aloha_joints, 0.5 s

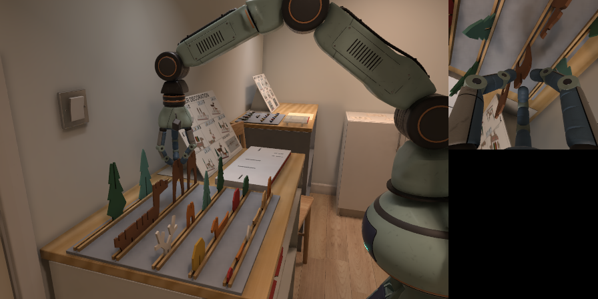R joints -5 38 73 0 62 6, 589 50 140, 0 0 -100, 100 -2 0, 24, tips 0 -20 146, 17 10 147, -17 10 147. Torso joints 285. Base. Camera 205 824 422, 29 -91 -29, -95 -30 0
[-0.082, 0.659, 1.275, -0.006, 1.085, 0.106, 0.17, 0.000, -0.020, 0.146, 0.017, 0.010, 0.147, -0.017, 0.010, 0.147, 0.285, 0.000, 0.000, 0.000]

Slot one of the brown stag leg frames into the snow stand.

[-0.082, 0.691, 1.299, -0.007, 1.028, 0.106, 0.04, 0.000, -0.011, 0.147, 0.009, 0.006, 0.147, -0.009, 0.005, 0.147, 0.285, 0.000, 0.000, 0.000]
